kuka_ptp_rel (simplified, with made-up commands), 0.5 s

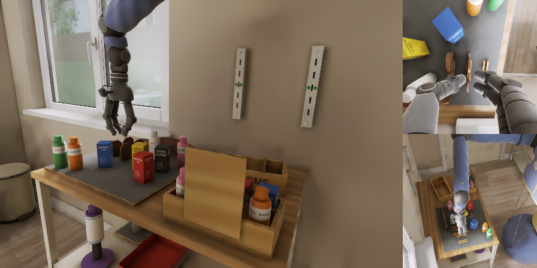R joints 102 7 -111 94 -68 11 87, 731 134 106, 0 3 -100, 0 100 3, 16, tips 0 -20 176, 15 19 178, -15 19 178. Torso joints 632. Base. Camera 178 -525 300, 85 48 -24, 50 -87 4

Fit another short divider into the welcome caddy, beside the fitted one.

PTP_REL {A1 -2.56, A2 -0.27, A3 -1.05, A4 -0.96, A5 1.10, A6 -2.26, A7 -0.71}
GRIP(16.3)
